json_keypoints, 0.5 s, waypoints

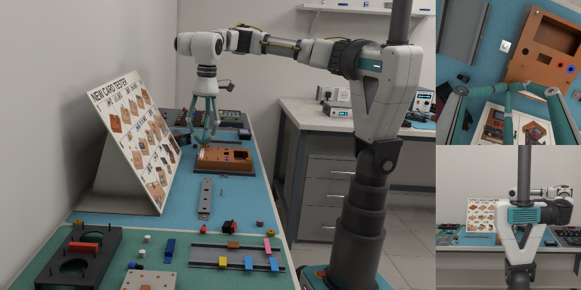R 548 -108 60, 0 1 -100, 37 93 1, 3, tips 0 -9 199, 7 4 199, -7 4 199. Base. Camera 739 961 398, -21 -93 -31, -98 20 6
{"arm": {"points": [547.7, -109.1, 179.9, 543.5, -119.2, 59.8, 552.1, -97.6, 60.0], "thumb": [0.0, -8.5, 199.4], "index": [6.6, 4.0, 199.4], "middle": [-6.9, 3.8, 199.4]}, "base": [0.0, 0.0, 0.000]}

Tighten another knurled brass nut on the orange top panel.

{"arm": {"points": [547.9, -109.9, 181.4, 546.7, -124.1, 61.4, 548.3, -95.4, 61.4], "thumb": [0.0, -8.7, 199.5], "index": [8.9, 7.0, 201.4], "middle": [-10.0, 2.8, 200.5]}, "base": [-0.1, -0.6, 0.000]}
